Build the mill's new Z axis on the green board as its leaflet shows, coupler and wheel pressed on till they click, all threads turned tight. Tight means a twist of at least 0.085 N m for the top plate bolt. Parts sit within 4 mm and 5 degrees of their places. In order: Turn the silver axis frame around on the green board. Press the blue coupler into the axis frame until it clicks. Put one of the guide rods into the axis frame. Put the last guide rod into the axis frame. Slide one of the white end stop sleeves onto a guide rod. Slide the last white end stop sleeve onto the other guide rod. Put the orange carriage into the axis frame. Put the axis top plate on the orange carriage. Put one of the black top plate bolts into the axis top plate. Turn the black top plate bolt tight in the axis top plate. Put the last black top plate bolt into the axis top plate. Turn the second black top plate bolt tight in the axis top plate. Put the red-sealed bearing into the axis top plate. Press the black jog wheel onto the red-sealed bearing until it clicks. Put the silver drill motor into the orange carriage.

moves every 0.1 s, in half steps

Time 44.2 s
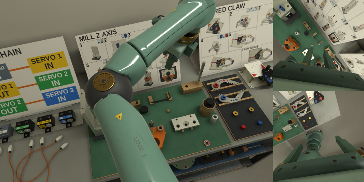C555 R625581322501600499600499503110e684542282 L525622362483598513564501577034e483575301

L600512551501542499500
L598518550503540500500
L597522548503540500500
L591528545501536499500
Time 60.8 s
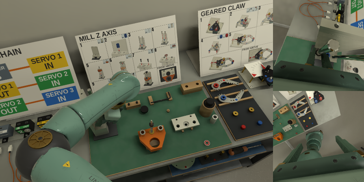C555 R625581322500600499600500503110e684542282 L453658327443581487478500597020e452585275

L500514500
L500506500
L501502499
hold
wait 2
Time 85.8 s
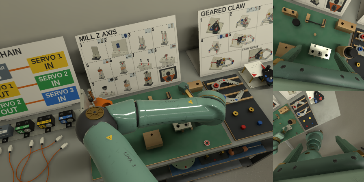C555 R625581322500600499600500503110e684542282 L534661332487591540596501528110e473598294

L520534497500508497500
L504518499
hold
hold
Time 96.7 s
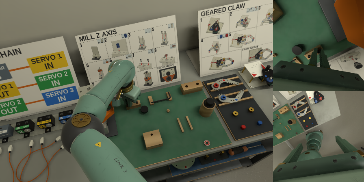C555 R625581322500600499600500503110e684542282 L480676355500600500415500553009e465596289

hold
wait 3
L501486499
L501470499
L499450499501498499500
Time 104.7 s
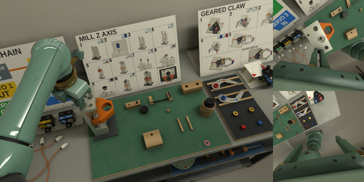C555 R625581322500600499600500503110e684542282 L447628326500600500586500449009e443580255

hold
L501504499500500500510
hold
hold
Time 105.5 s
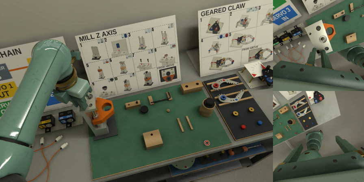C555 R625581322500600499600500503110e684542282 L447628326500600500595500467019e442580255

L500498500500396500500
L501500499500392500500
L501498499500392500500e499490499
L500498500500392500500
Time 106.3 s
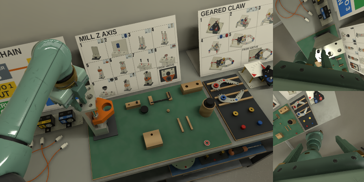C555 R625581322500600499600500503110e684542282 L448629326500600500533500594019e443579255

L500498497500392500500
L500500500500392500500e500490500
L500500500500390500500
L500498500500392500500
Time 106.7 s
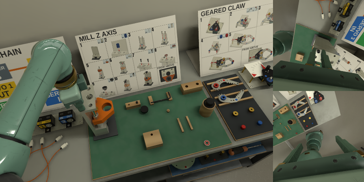C555 R625581322500600499600500503110e684541282 L447628326500600500457500590019e443577255

L500500500500392500500
L500498500500392500500
L500498497500392500500
L500498497500392500500
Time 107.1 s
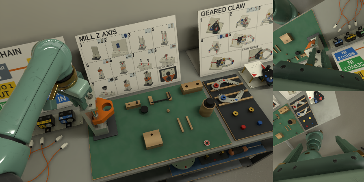C555 R625581322500600499600500503110e684541282 L447628326499600500406499533019e443577254

Re499500499 L500500500500392500500e500490500
L500500500500392500500
L500498500500392500500
L501498499501392499500
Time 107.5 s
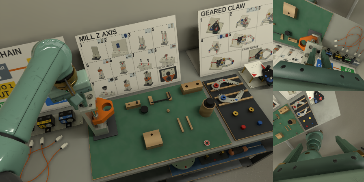C555 R625581323500600499600500503110e684541282 L447629327499600500410499457019e443575255

L501498499501392499500
L500498497500392500500
L500500500500392500500e503490500
L500500500500392500500
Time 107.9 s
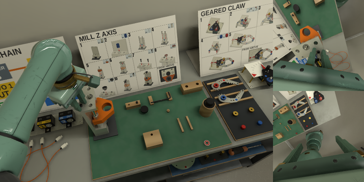C555 R625581322500600499600500503110e683541282 L447629327499600500467500406019e443574254

L500498500501392499500
L500498497500398500500
L500498497500420500500
L500498497500448500500
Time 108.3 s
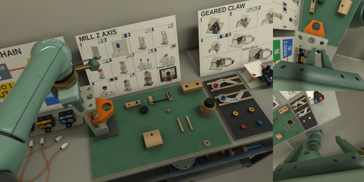C555 R625581322500600499600500503110e684541282 L447628326500600500531500405019e443573254

L500496500500474500500
hold
L500498500
L499500499500502500481
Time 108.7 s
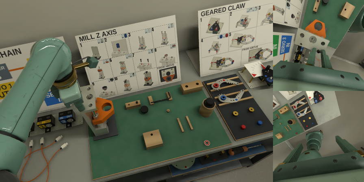C555 R625581322500600499600500503110e684541282 L447628326500600499538500407019e443573255

hold
hold
hold
L501500499500508500500
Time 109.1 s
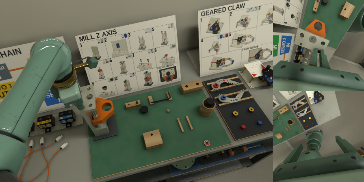C555 R625581322500600499600500503110e684541282 L447628326500600499537500407009e443573255

L501500499500544500500
L501500499500584500500e501500499
L501500499500606500500
L501500499500608500500
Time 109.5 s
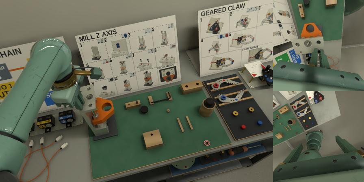C555 R625581323500600499600500503110e683542282 L447628326499600500478500403009e443573254

L501500499500610500500
L501500499500610500500
L501500499500610500500
L501500499500610500500
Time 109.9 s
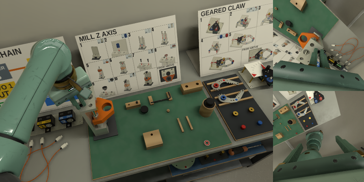C555 R625581322500600499600500503110e683541282 L447628326499600500420500439009e443575254

L501500499500610500500e501502499
L501500499500610500500
L501500499500610500500
L500500497500610500500
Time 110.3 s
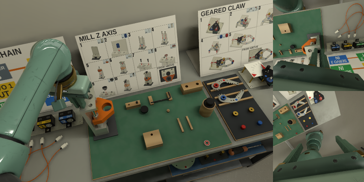C555 R625581322500600499600500503110e683541282 L447628326500600500401500515009e443576254

L500500497500610500500
L500500497499610501500
L501500499500610500500
L501500499500608500500e499500501
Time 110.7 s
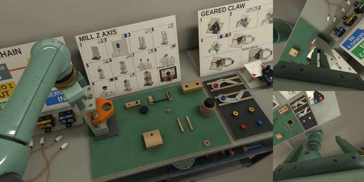C555 R625581322500600499600500503110e684541282 L447628326500600500450500586009e443578254

L501500499500608500500
L500500497500610500500
L500500497500610500500
L501500499500610500500
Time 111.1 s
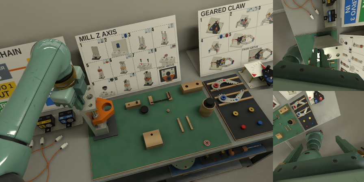C555 R625581323500600499600500503110e684541282 L447628326500600500527500596009e442578255

L500500500500610500500
L500500500500610500500e500500503
L501500499501610501500
L501500499501610501500
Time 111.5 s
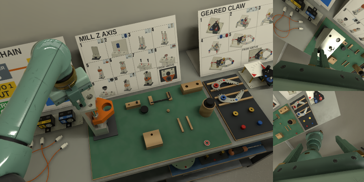C555 R625581322500600499600500503110e683541282 L447628326499600500587501549009e443579255

L501500499500610500500
L501498499500610500500
L501498499500610500500
L501498499500606500500
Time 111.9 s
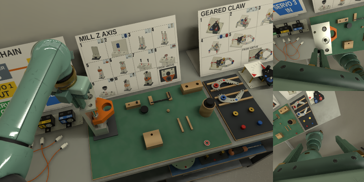C555 R625581323500600499600500503110e683541282 L447628326499600500596500472009e442580255

L501498499500582500500e500498503
L501498499500552500500
L501498499500524500500
hold
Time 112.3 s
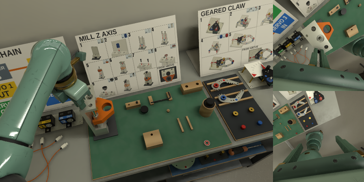C555 R625581322500600499600500503110e683541282 L447628326500600500581500442009e442580255

L501498499500502500500
hold
hold
L501498499500500500510
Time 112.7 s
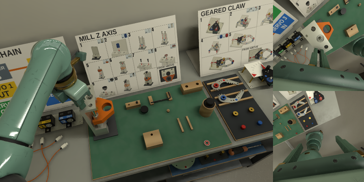C555 R625581322500600499600500503110e683541282 L447628326500600500581500441009e442580255

hold
hold
hold
L500500500500492500500
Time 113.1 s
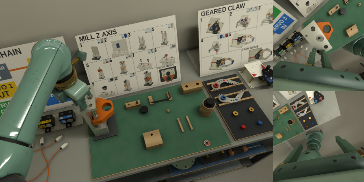C555 R625581322500600499600500503110e684541282 L447628326500600500581500441019e442580255

L500500500500454500500
L499500499500414500500
L499498499500396500500
L499498499500392500500
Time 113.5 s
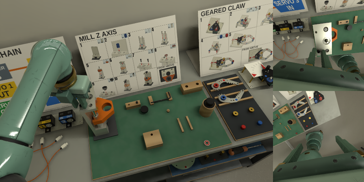C555 R625581322500600499600500503110e684541282 L447628326500600500600500497019e442580255

L501498499500390500500
L501500499500388500500e499488501
L501500499500390500500
L500498500500390500500
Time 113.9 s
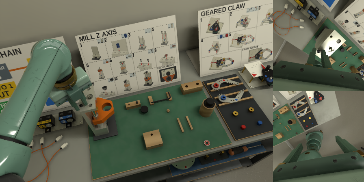C555 R625581322500600499600500503110e683541282 L447628326500600500572500570019e442578255

L500498500500390500500
L500498500500390500500
L501498499500390500500
L501500499500388500500
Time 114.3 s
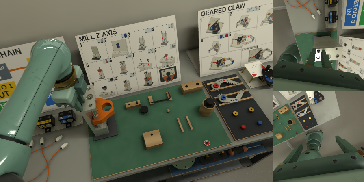C555 R625581322500600499600500503110e683541282 L447628326500600500500500600019e443578255

L499500499500388500500
L499498499500390500500
L500498500500390500500e499490499
L501500499500390500500
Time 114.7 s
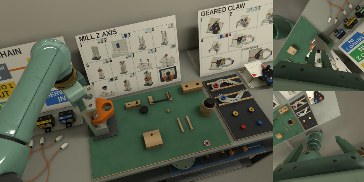C555 R625581322500600499600500503110e683541282 L447628326500600500428500570019e443577254

L501498499500390500500
L501500499500390500500
L500498500500390500500
L500498500500390500500
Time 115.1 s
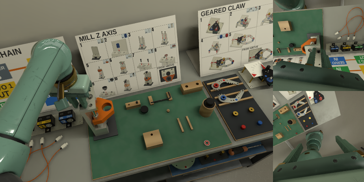C555 R625581322500600499600500503110e684541282 L447628326499600500400499497019e443576254

Re500502500 L499498499501390499500e501490499
L500500497501390499500
L501498499500390500500
L500498500500390500500
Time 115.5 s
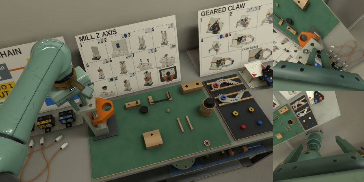C555 R625581322500600499600500503110e684541282 L447628326499600500432499426019e443575254

L500498500500390500500
L500500500500392500500
L501500499500390500500
L501498499501394499500e503486500
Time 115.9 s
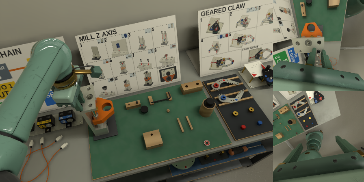C555 R625581322500600499600500503110e683541282 L447628326500600500505500400019e443574255

L500498500501418499500
L499500499500448500500
L499502499500474500500
hold
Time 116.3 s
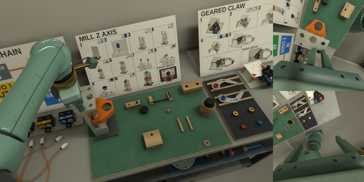C555 R625581322500600499600500503110e684541282 L447628326500600500538500408019e443572254

hold
L501498499500502500481
hold
hold
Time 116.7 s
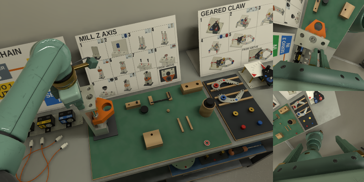C555 R625581322500600499600500503110e684541282 L447628326500600500538500407009e443572254

hold
L501500499500506500500
L501500499500544500500
L501500499500584500500
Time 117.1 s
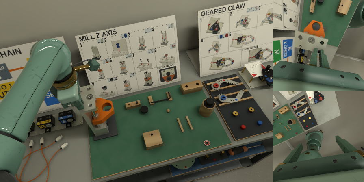C555 R625581322500600499600500503110e684541282 L447628326500600500526500403008e443572254

L501500499500606500500
L501500499500610500500
L501500499500610500500
L501500499500608500500
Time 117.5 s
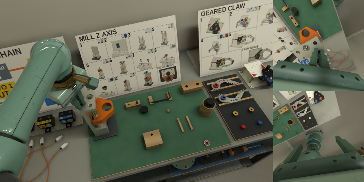C555 R625581322500600499600500503110e684541282 L447628326500600500442500418008e443574254

L501500499500610500500
L501500499500610500500
L501500499500610500500e500502500
L500500497500610500500
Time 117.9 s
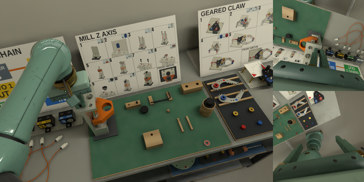C555 R625581322500600499600500503110e684541282 L447628326500600500401500484008e443576254

L500500497500610500500
L500498497500610500500
L501498499500610500500
L501498499500610500500
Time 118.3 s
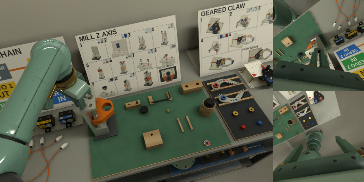C555 R625581323500600499600500503110e684541282 L447628326500600500420500560008e443577254

L501498499500608500500
L500498497500608500500e499500499
L500498497500610500500
L499498499501610501500
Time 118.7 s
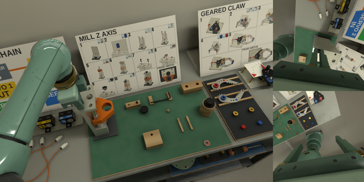C555 R625581323500600499600500503110e684541282 L447628326500600500486500599008e443578255

L500498500501610501500
L500498500500610500500
L501498499500610500500
L501498499500610500500
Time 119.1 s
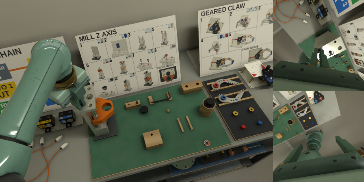C555 R625581323500600499600500503110e684541282 L447628326500600500561500579008e443579255

L500498500501610501500e497496497
L500498500500610500500
L500498500500610500500
L501498499500610500500
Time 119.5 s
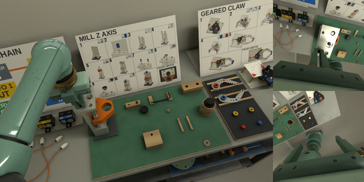C555 R625581322500600499600500503110e683542282 L447628326500600499598501521008e443579255

L501498499501610499500
L501498499501606499500
L501498499500582500500
L501498499500552500500
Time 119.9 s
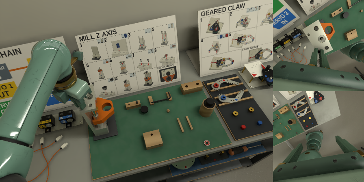C555 R625581323500600499600500503110e683541282 L447628326500600500585500447008e442581255

L501498499500526500500
hold
hold
L501498499500498500510
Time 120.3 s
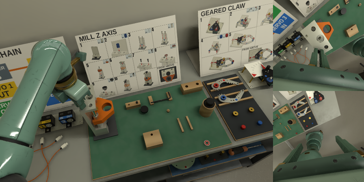C555 R625581322500600499600500503110e683541282 L447628326500600500581500442009e442581255

hold
L500498500500500500500
L500500500
L500500500500492500500
L500500497500456500500
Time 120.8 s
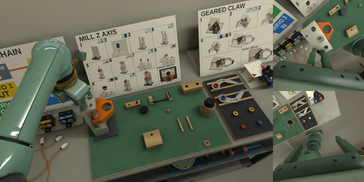C555 R625581322500600499600500503110e683542282 L447628326500600500582500442018e443581255

L500498497500416500500
L499498499500394500500
L500500500500390500500e499488499
L500500500500390500500
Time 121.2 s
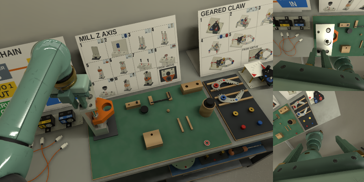C555 R625581322500600499600500503110e683542282 L447629326500600500600500508018e442580255

L501498499500390500500
L501498499500390500500
L500498500500390500500
L500498500500390500500
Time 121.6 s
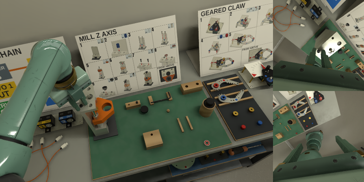C555 R625581322500600499600500503110e683542282 L447628326500600500563500577018e442579255

L500500500500392500500
L500500497500390500500
L500498497500390500500
L500498500500390500500e500490500
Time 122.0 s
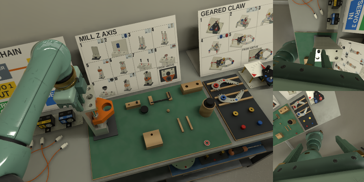C555 R625581322500600499600500503110e683542282 L447628326500600500489500599018e442578254

L500500500500390500500
L500498500500390500500
L500500497499390499500
L500498500500390500500
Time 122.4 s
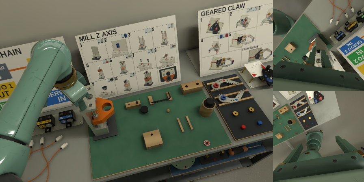C555 R625581322500600499600500503110e684541282 L447628326500600500422500562018e443577254

L500498500500390500500
Re499500499 L501498499500390500500e500490500
L500500497500392500500
L500498500500392500500
